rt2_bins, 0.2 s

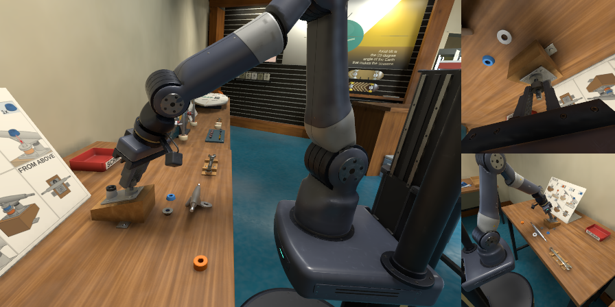R 537 60 88, 44 -16 -88, 35 94 0, 24. Base. Camera 319 515 323, -1 -95 -33, -100 -2 7

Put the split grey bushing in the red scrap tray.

0 128 129 139 128 128 128 255 128 128 128
